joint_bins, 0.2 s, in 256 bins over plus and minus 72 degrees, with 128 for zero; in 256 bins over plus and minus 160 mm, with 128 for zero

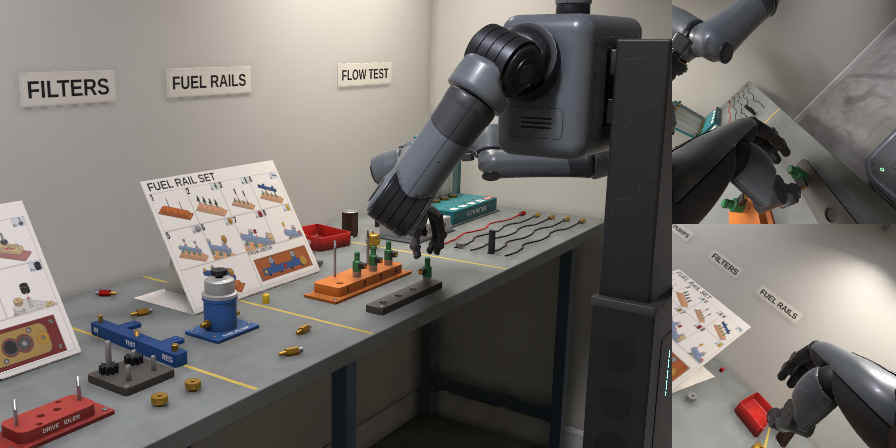R joints -13 45 -19 120 -17 -21 55, 551 -239 235, 61 14 -78, 76 17 63, 40, tips 17 18 123, 26 75 125, 6 75 125, -13 40 67. L joints 23 28 -54 112 56 -68 -36, 383 -56 95, 0 0 -100, 16 99 0, 39, tips 17 -19 123, 26 -75 124, 6 -75 125, -13 -40 67. Torso joints 826. Base. Camera -554 1482 544, 60 -77 -21, -79 -61 0

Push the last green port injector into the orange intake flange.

128 128 128 128 128 128 128 106 128 128 128 128 128 128 128 128 128 128 128 128 128 128 127 127 128 129 126 104 128 128 128 128 128 128 128 128 128 128 128 128 128 128 128 128
